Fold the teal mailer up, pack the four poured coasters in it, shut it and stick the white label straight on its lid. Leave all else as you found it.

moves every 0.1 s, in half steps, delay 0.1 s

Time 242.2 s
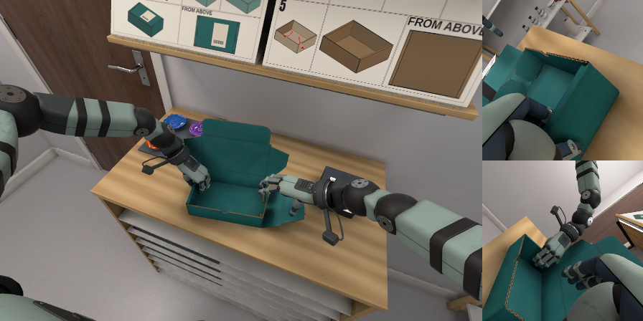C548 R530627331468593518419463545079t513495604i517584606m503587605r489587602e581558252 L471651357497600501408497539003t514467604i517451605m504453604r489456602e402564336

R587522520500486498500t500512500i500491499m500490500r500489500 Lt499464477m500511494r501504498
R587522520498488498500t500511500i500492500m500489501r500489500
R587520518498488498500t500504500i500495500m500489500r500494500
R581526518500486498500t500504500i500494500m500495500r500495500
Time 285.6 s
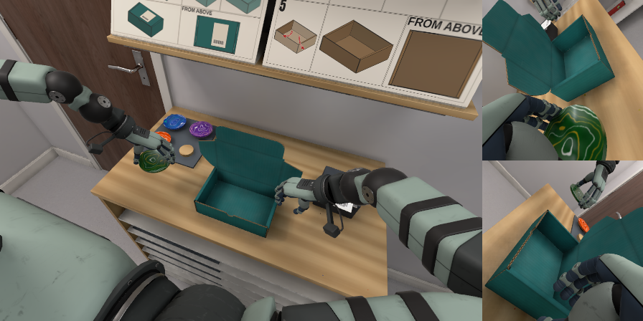C548 R536630329491599507421488560032t512517604i517561605m503561605r490562602e563556247 L446629364499600498400498494081t512512603i517410604m504411605r490414602e360555358

R527484475504522508500 L561502471504508498500
R511492487502510504500 L527500485
hold
hold
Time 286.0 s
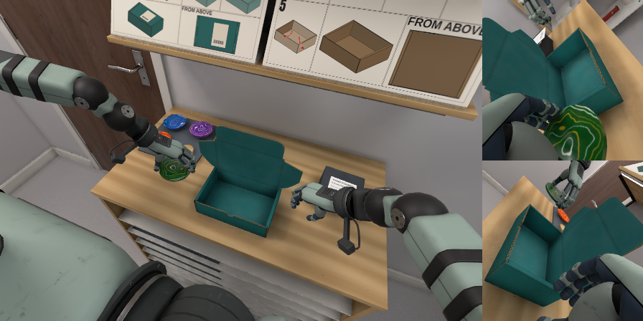C548 R541627325487598512430482569032t512517604i517561605m503561605r490562602e563562239 L457629359499600500400499499081t512512603i517410604m504411605r490414602e369554361

hold
Lt501491503m499503500r500502500
L506498496
L537498486502502500500
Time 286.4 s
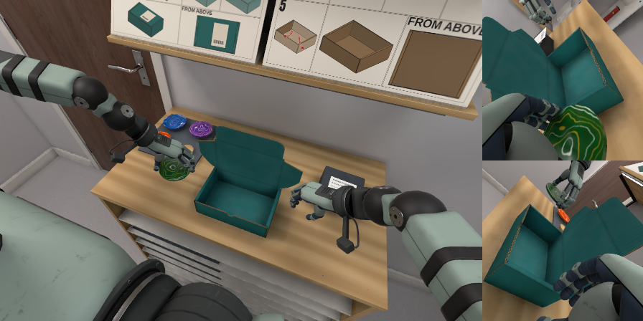C548 R541627325487599512430483569032t512517604i517561605m503561605r490562602e563561239 L457629359500600500400500499081t512513602i517410604m503411605r490414602e369554362

L573498478
L593498473500504500500
L595498471500504498500
L593500469t499491503e594508507
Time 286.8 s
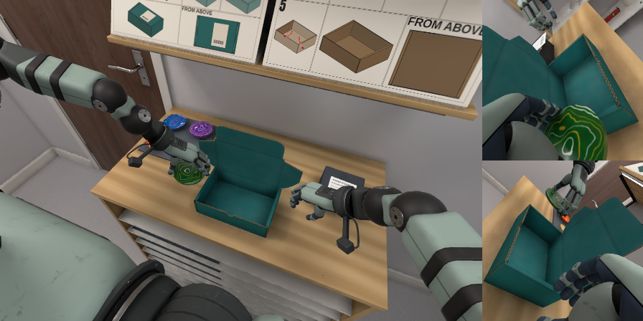C548 R541627325487599512430483569032t512517604i517561605m503561605r490562602e563561239 L473629355499600500400499501081t513513603i517410604m503411605r490414602e388553365

Re502506500 L591500470502502498500
L589500472
L587506474500504498500
L573526478
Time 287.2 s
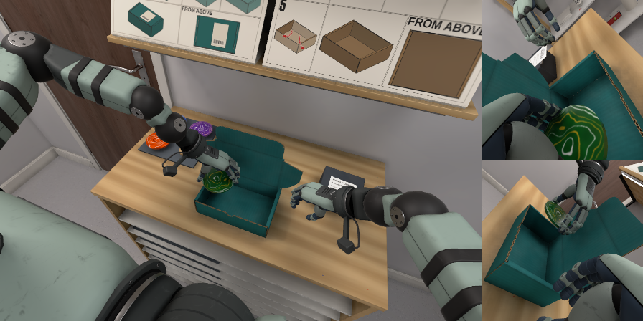C548 R541627325487598512430483569032t512517604i517561605m503561605r490562602e563562239 L493630349500600500400500502081t513512603i517410604m503411605r490414602e408554364

L555550483t498491503m501503501r500502501
L530568493502502500500
L508574500
L498568502e510556502
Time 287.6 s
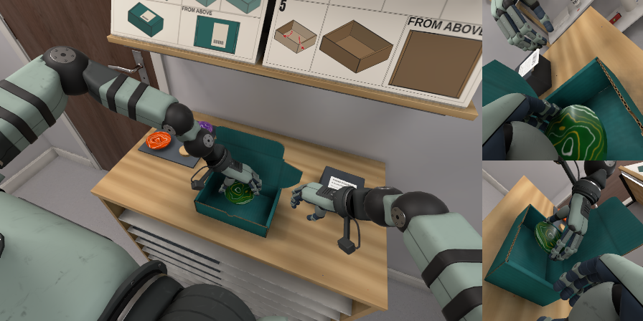C548 R541627325487598512430483569032t512517604i517561605m503561605r490562602e563562239 L504642346499600500400499505081t511513602i517410604m503411606r490414602e419563362

L496558500r500501500e508552502
L498544498e508536500
L498530498e506524498
L498514498e502512500
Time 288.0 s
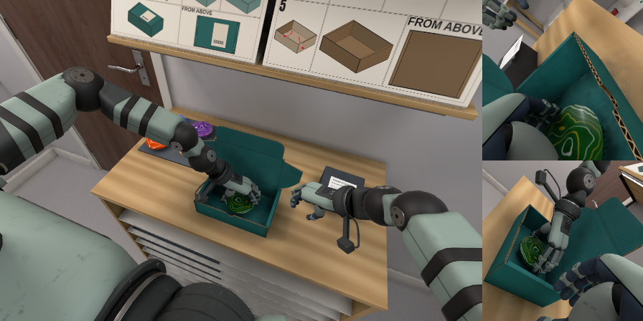C548 R541627325487599512430483569032t512517604i517561605m503561605r490562602e563563239 L504654347500600500400500504081t511512603i517410604m504411606r490414602e420571362

Le502500500
hold
hold
Lt501491503m500503500
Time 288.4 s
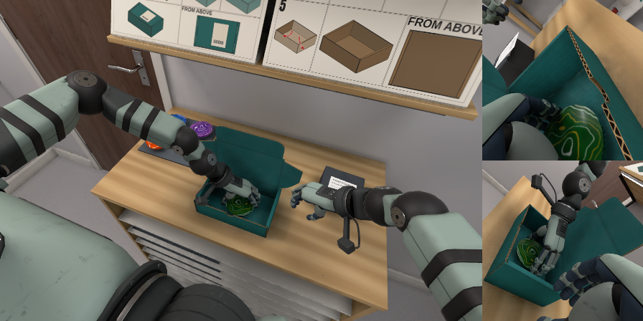C548 R541627325487598512430483569032t512517604i517561605m503561605r490562602e563563239 L504655347500600500400500504081t511512603i517410604m504411606r490414602e420571362

hold
L498500500
hold
hold
Lt500493502i500504501m500502500
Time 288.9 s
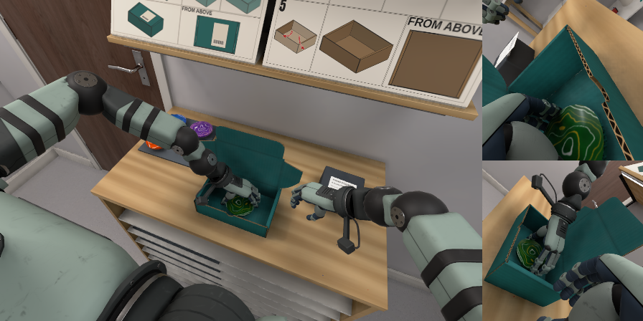C548 R541627325487598512430483569032t512517604i517561605m503561605r490562602e563563239 L504655347500600500400500504081t512512603i517410604m503411605r490414602e420571362

Lt500498501i500501501m500501500r500501500
Lt500501500i500499500m500499500r500499500
hold
Lt500501500i500499500m500499500r500498500
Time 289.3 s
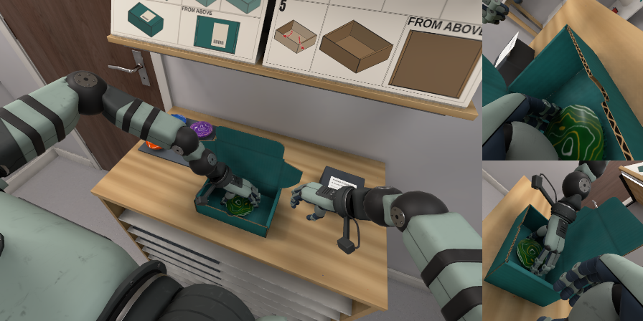C548 R541627325487598512430483569032t512517604i517561605m503561605r490562602e563563239 L504655347500600500400500504081t512514602i517409604m503410605r490413602e420571362

Lt500501499i500498499m500498499
Lt500504498i500497498m500496498r500497500
Lt500506496i500493496m500493496r500492497
Lt499506496i500492495m500492495r500489495
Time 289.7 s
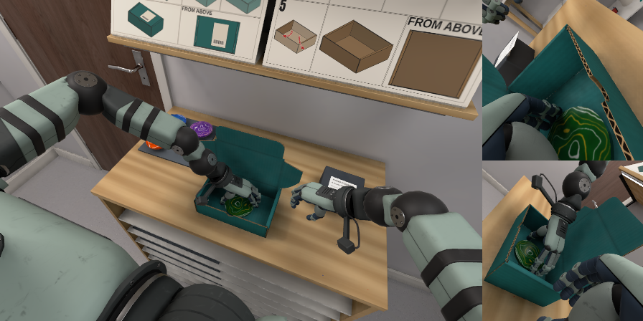C548 R541627325487598512430483569032t512517604i517561605m503561605r490562602e563563239 L504655347500600500400500504081t512516601i517409603m503407603r489410602e420571362

Lt500504497i500492495
Li501495496m500497498
Lt501501500i501496497
L496492500i501497497r500499499
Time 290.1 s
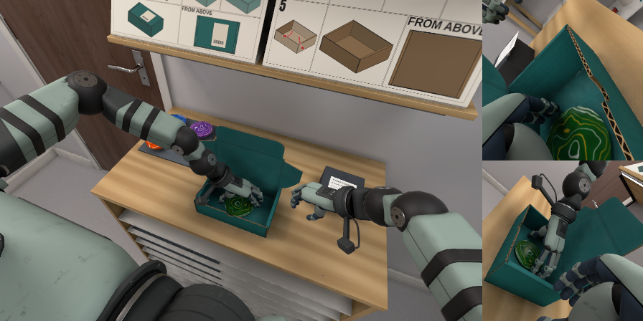C548 R541627325487598512430483569032t512517604i517561605m503561605r490562602e563563239 L504655347500600500400500504081t512520598i517404601m503401600r489401597e420571362

L498454500i500497497
L496414500i500497497
L488396503i500497497
L472402509i500497497e464440504
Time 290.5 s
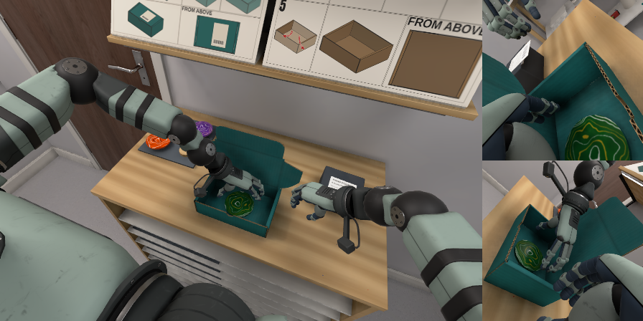C548 R541627325487598512430483569032t512517604i517561605m503561605r490562602e563563239 L503640347500600501400500504081t513520598i517404601m503401600r489400596e417561362

L443432521i500497497e436458511
L413464530i500497497e413478516
L400486535i500497497
L396494537i500497497
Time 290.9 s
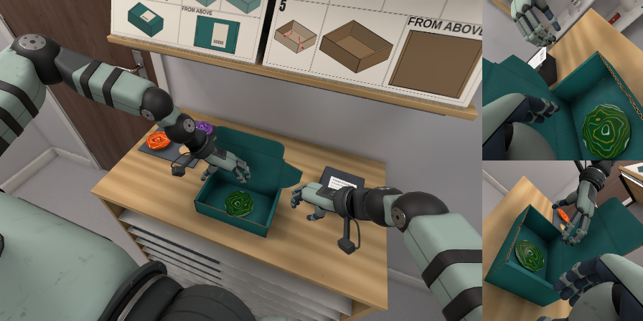C548 R541627325487598512430483569032t512517604i517561605m503561605r490562602e563562239 L487631353500600501400500504081t513520598i517404601m503401600r489400596e399554365

L398498535i500497497
L400498535i501497497
L400500535i501497497e401508487
L400500541i501497497e403512481
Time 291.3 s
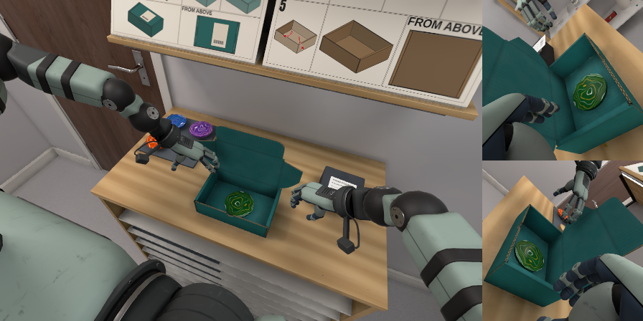C548 R541627325487598512430483569032t512517604i517561605m503561605r490562602e563563239 L466630361501600501400501504081t513520598i518404601m503401600r489400596e377554364

L402500549i500497497e415510476
L409500561i500497497e431510475
L421504572i500497497
L434504581i500497497
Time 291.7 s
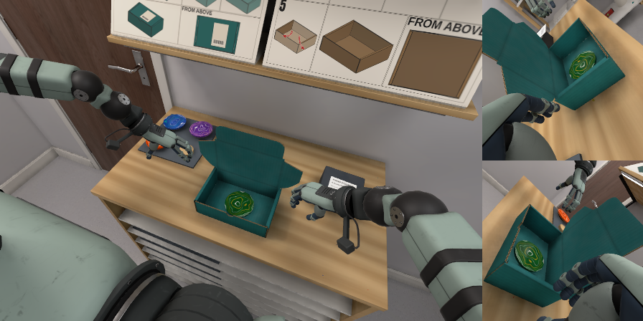C548 R541627325487598512430483569032t512517604i517561605m503561605r490562602e563563239 L447631374501600501400501505081t513520598i518404601m503401600r489400596e361556359

L446504589500498502500i500497497
L455506594i500497497
L459506596500500502500i500497497
L459506598i500497497
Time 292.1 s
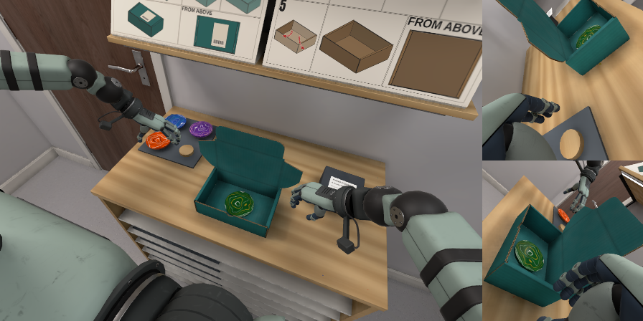C548 R541627325487599512430483569032t512517604i517561605m503561605r490562602e563563239 L437632394500600500400500504081t513520598i517404601m503401600r489400596e361557359

L459506598i500497497
L460506590i500497497
L475502555i501497497
L491500518i501497497
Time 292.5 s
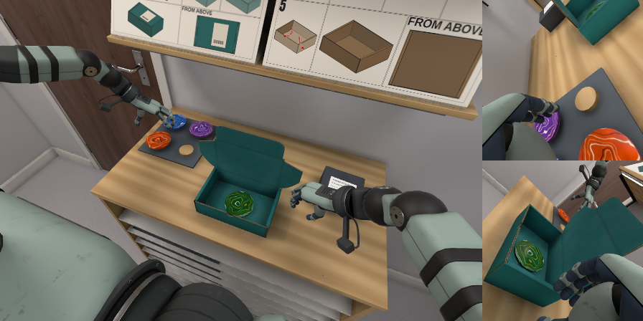C548 R541627326487599512430483569032t512517604i517561605m503561605r490562602e563563239 L430633412500600500400500504081t513520598i517404601m503401600r489400596e369558362

Li501497497
Li500497497
Li500497497
Li500497497
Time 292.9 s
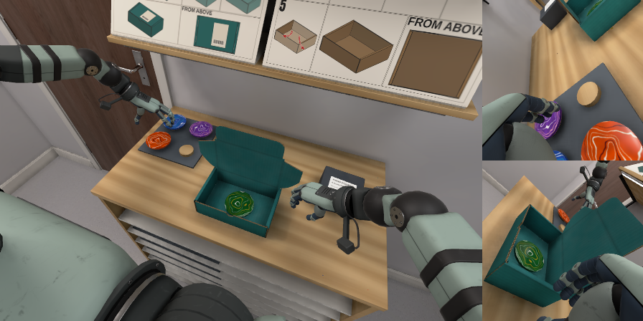C548 R541627325487598512430483569032t512517604i517561605m503561605r490562602e563563239 L430633412500600500400500504081t513520598i518404601m503401600r489400596e369558362

Li500497497
Li500497497
Li500497497
Li500497497
Li500497497
L498498498i500497497
Li500497497
Li500497497
Li501497497
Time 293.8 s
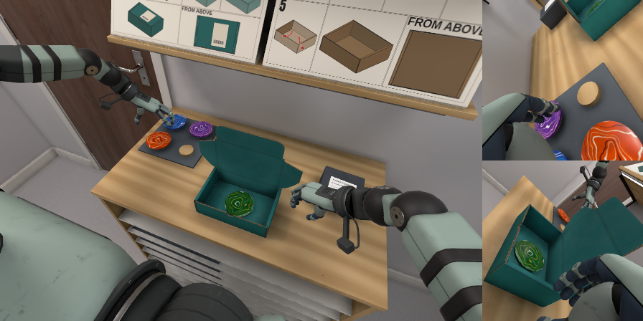C548 R541627325487599512430483569032t512517604i517561605m503561605r490562602e563563239 L430633413500600500400500504081t513520598i517404601m503401600r489400596e369558362

Li501497497
L498504498t500498501i501500499m500501501r500501501
L500530496t500496501i500502500m500503502r500503502
L500558494i500502500
L500572492t500498501i500502500
L500568492t501499501i500496498e510544507
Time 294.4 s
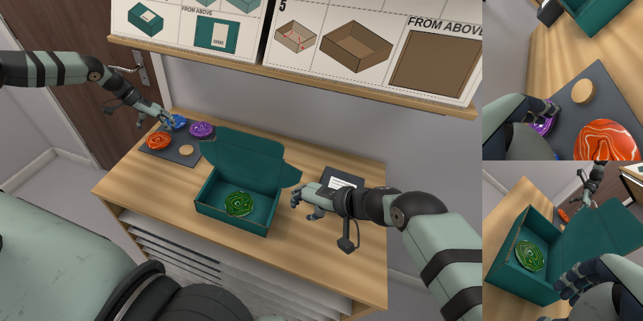C548 R541627325487598512430483569032t512517604i517561605m503561605r490562602e563563239 L430641412500600500400500504081t513517599i518409603m503404601r489403598e370563363

L498558494i500495497e510542506
R498498496 L498544496500500500500t499500500i500494497
L500534496t499500500i500495497
L500526498
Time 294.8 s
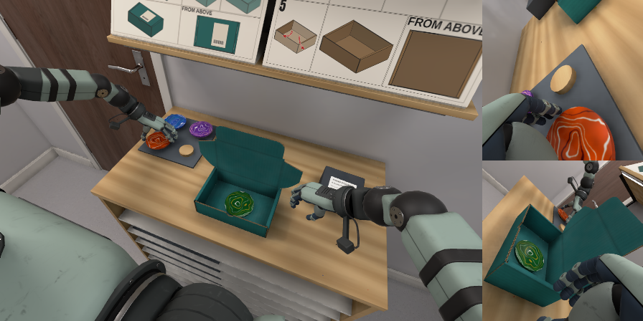C548 R541627325487599512430483569032t512517604i517561605m503561605r490562602e563563238 L430653411500600500400500504081t513517600i517408603m503404602r489403598e372570364

L498516498
Li500497497
Li501496497m500500501
Li501496496
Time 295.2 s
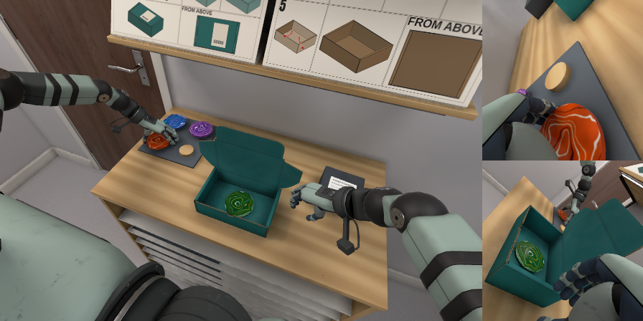C548 R540627325487598512430483569032t512517604i517561605m503561605r490562602e563563239 L430654411502600501400502504081t513517600i517407603m504404601r489403598e372571364

L498508496i500503501r500502501
L498498496m499503503r500505503
L498488498i500501500
L498486498m500505503r500505503
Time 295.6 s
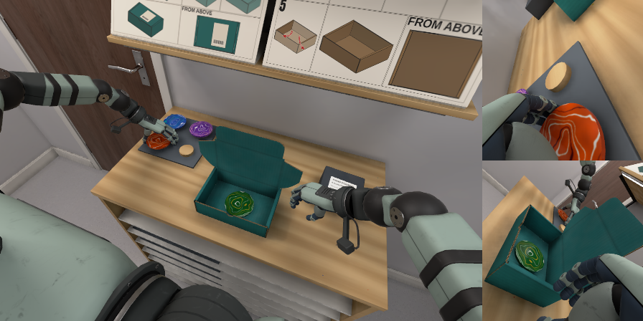C548 R541627325487599512430483569032t512517604i517561605m503561605r490562602e563563239 L430654411501600500400501504081t513517600i518408603m503404602r489406600e372570364

Lm500506502r500505502
Li500498499m500506501r500505501
Li500498499m500505501r500505500
Li500498499m500504500r500504500
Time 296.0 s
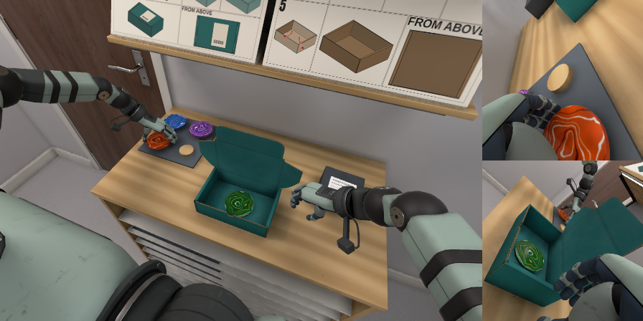C548 R541627325487599512430483569032t512517604i517561605m503561605r490562602e563563238 L430653411500600500400500504081t513517600i518406601m503411605r490412602e372569364

Lm500506501r500504500
Li500499499r500505500
Li500499500m500505500r500505500
Li500498500m500504500r500505500
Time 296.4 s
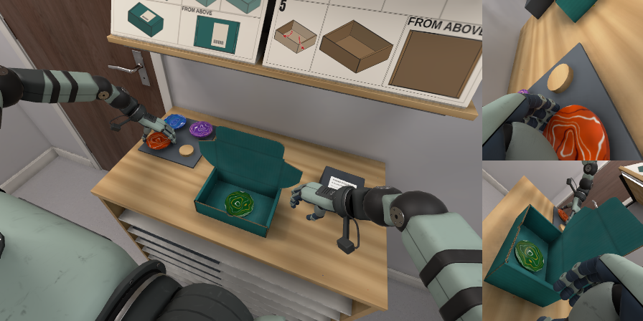C548 R541627325487599512430483569032t512517604i517561605m503561605r490562602e563563238 L430653411500600500400500504081t513517600i518405600m503417606r490418602e372569364

Li500498499m500504500r500505500
Lt500497501i500501500m501500500r500496500
Lt500493502i500504501m500501500
L498496498
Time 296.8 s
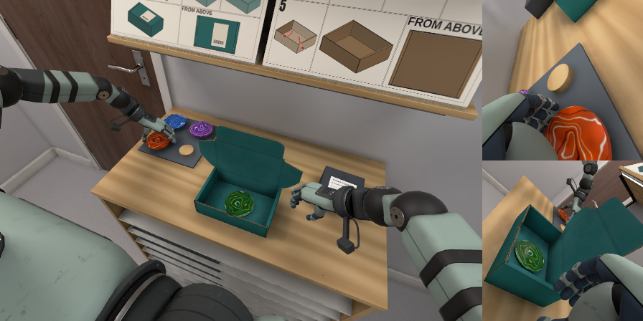C548 R541627325487599512430483569032t512517604i517561605m503561605r490562602e563563238 L430653411500600500400500504081t513515600i518404600m504419605r490418602e372569364

L498488498t500496501r500499500
L500464498m500503500
L500438498
L500418498
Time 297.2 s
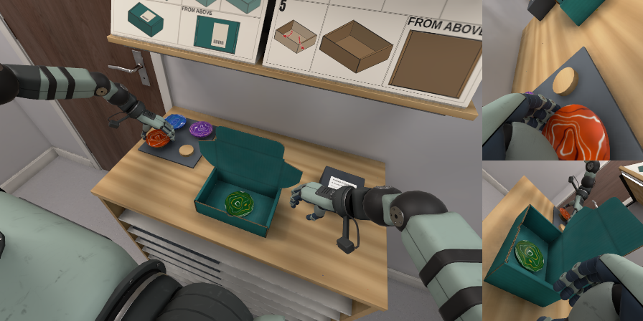C548 R541627325487599512430483569032t512517604i517561605m503561605r490562602e563563238 L430646411500600500400500504081t513513601i518407601m503418605r490417602e370565364

L498412498
L498442498
L498480498
hold
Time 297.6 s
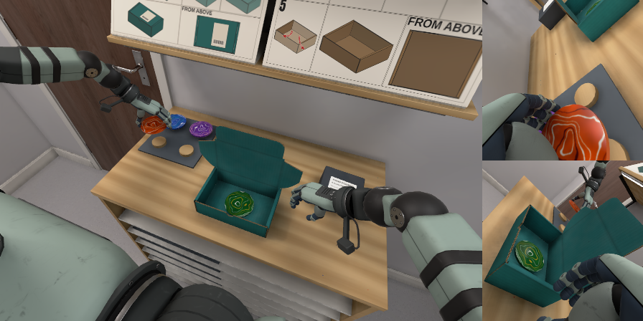C548 R541627325487598512430483569032t512517604i517561605m503561605r490562602e563563238 L430634411500600500400500504081t513513601i518407601m503418605r490417602e369558362

hold
Lt499499500
hold
hold
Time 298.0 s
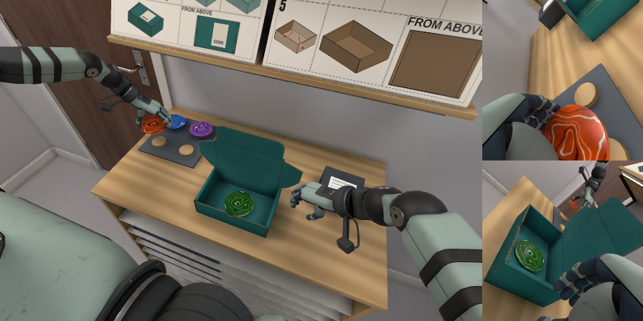C548 R541627325487599512430483569032t512517604i517561605m503561605r490562602e563563238 L430634411500600500400500504081t513513601i518407601m503418605r490417602e369558362

L500496496
hold
hold
L498500498
hold
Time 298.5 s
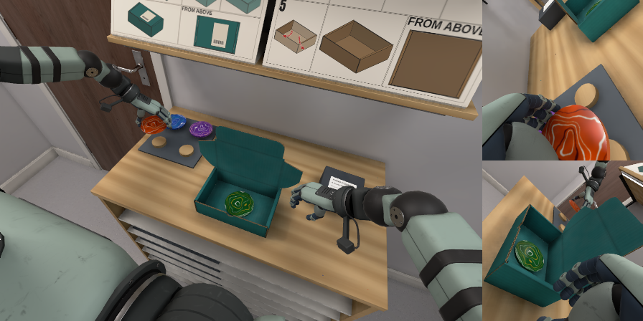C548 R541627325487599512430483569032t512517604i517561605m503561605r490562602e563563238 L430634411500600500400500504081t513513601i518407601m503418605r490417602e369558362

L509496478e490506498
L531492440
L546490414
L551488403
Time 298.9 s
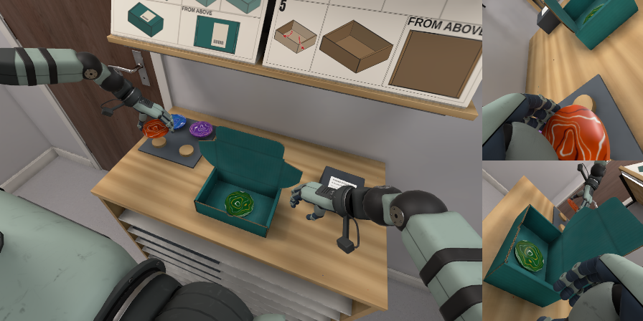C548 R541627325487599512430483569032t512517604i517561605m503561605r490562602e563563238 L436633401500600500400500504081t513513601i518407601m503418605r490417602e364558361

L551488403
L551490405t499499500
L552488407500500498500
L554490409
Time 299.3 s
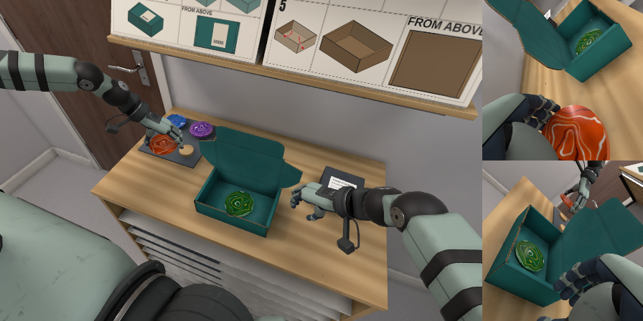C548 R541627325487599512430483569032t512517604i517561605m503561605r490562602e563563239 L447631381500600500400500504081t512514600i518407601m503418605r490417602e363556360

L560490411t499499501e533498512
L570490418e549496518
L579494428e569494521
L585496440e585492520
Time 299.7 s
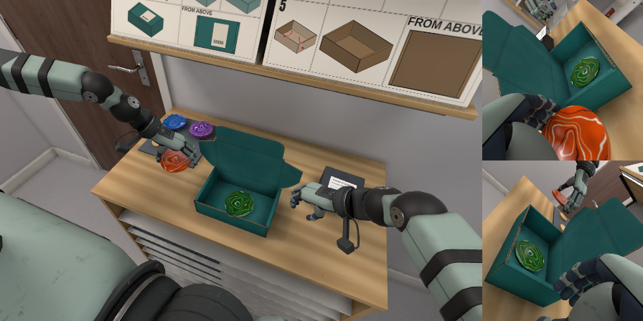C548 R541627325487599512430483569032t512517604i517561605m503561605r490562602e563563239 L462630363500600500400500504081t512514601i518407601m503418605r490417602e374555363

L592498447e595496517
L596498455500500498500
L596498459t500498500
L596496461
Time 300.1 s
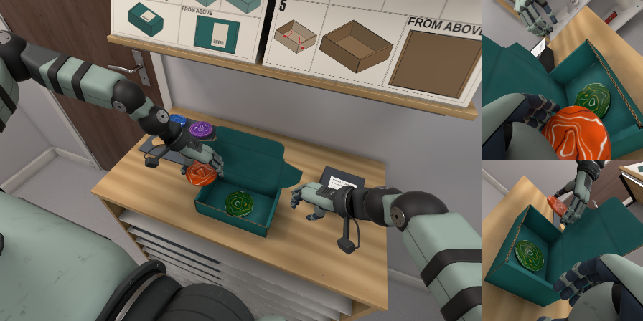C548 R541627325487599512430483569032t512517604i517561605m503561605r490562602e563563239 L482630353500600500400500504081t512514601i518407601m503418605r490417602e395554365

L594504463
L588518466t500499501e593524487
L569540473
L537564486
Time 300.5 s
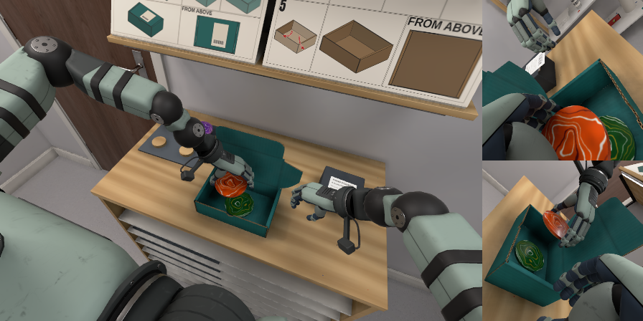C548 R541627325487598512430483569032t512517604i517561605m503561605r490562602e563563239 L501634346499600500400499504081t512514601i518407601m503418605r490417602e415557363

L514576497
L500574502t500498501i500501501m500503501
L496560500
L496544498
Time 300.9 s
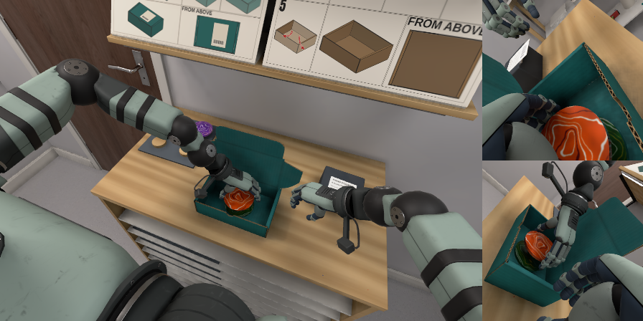C548 R541627325487599512430483569032t512517604i517561605m503561605r490562602e563563239 L504650346500600500400500504081t512514601i518407602m503418606r490417602e419567362

L498526498t500497501i500501501m500505500
hold
Lt500497501m500504500
Lt500497501i500501500
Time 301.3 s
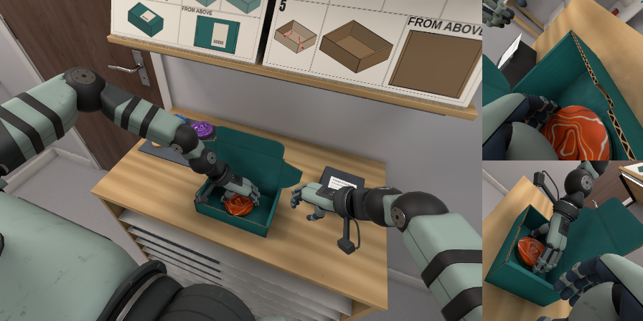C548 R541627325487598512430483569032t512517604i517561605m503561605r490562602e563563239 L504653346500600500400500504081t513513602i518408603m503418606r490417602e420570362

hold
hold
hold
L498500500
hold
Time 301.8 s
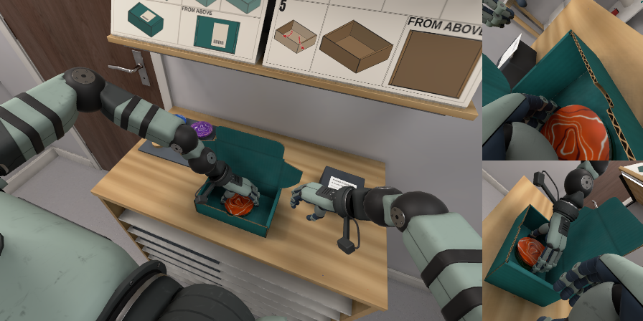C548 R541627325487598512430483569032t512517604i517561605m503561605r490562602e563563239 L504653346500600500400500504081t513512602i518409602m503418605r490417602e420570362

L496500500
Lt498497501i500501501m501506500
hold
Lt499498500i500501500m500504500
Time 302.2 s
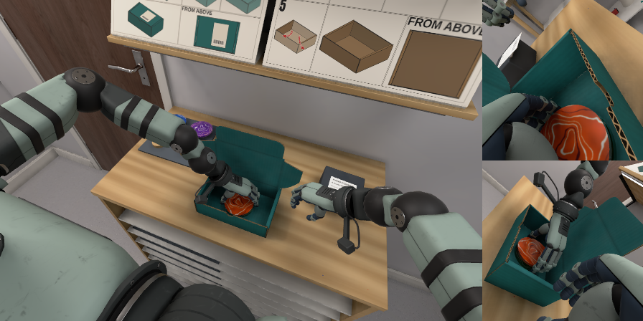C548 R541627325487598512430483569032t512517604i517561605m503561605r490562602e563563239 L504653347500600500400500504081t512513602i518409603m504418605r490417602e420570362

Lt500499500i500500499m500501500
Lt501499500i500499499m499499500
Lt501501500i500498499m500499500r500499500
Li500497499m500499500r500498500
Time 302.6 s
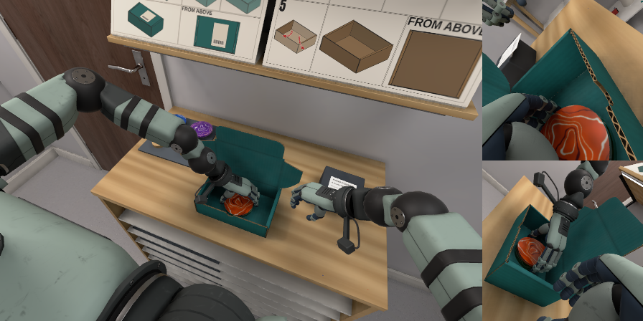C548 R541627325487598512430483569032t512517604i517561605m503561605r490562602e563563239 L503653347500600500400500504081t513513602i518409602m503417605r490417602e420570362

Lt500501500m500499500
Lt500502499i500496498m500496500r500496500
Lt500505497i500492495m500489498r500491498
Lt500507496i500489493m500484494r500488495
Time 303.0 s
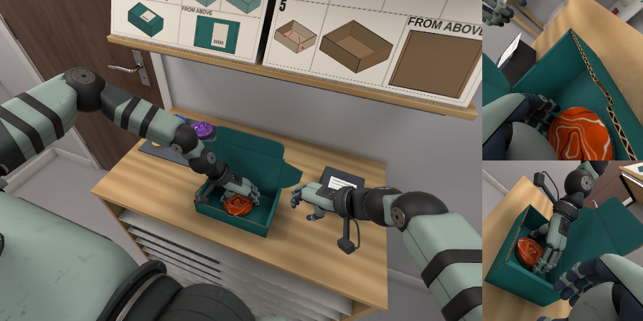C548 R541627325487598512430483569032t512517604i517561605m503561605r490562602e563563239 L504653347500600500400500504081t513516601i518404600m503412605r490412602e420570362

Li500490493m500488494r500490495
Lt499503498i500494496m500494496r500493496
Lt499500500i500498499
Li500501501
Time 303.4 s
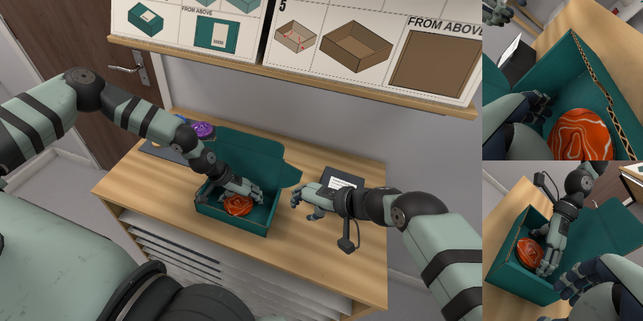C548 R541627325487598512430483569032t512517604i517561605m503561605r490562602e563563239 L504653347500600500400500504081t513521598i518395594m503401600r489401597e420570362

Li500502502
L498492500i500503502e496502500
L498454500i500503502e490478502
L496414500i500503502e484450503
L482398505i500503502e472434503
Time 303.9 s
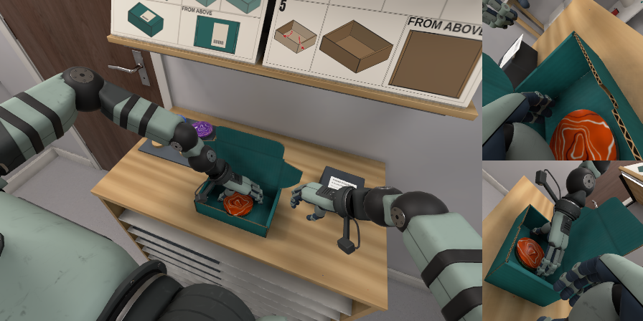C548 R541627325487598512430483569032t512517604i517561605m503561605r490562602e563563239 L504647347500600500400500504081t513521598i518398596m503401600r489401597e418565363

L463408512i500503502
L433440523
L409472532
L398492537
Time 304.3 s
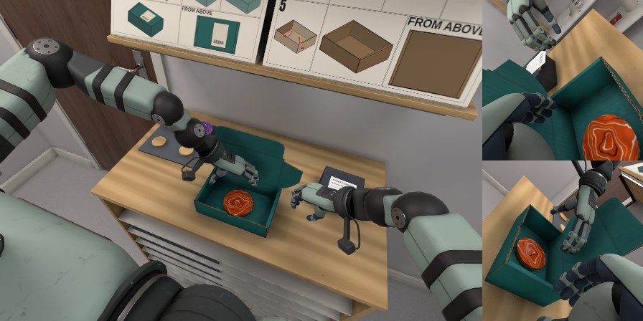C548 R541627325487598512430483569032t512517604i517561605m503561605r490562602e563563239 L494631350500600500400500504081t512520598i518401598m503401600r489401597e403554365

L396498537e396504507
L398498535
L398498535
L400498537
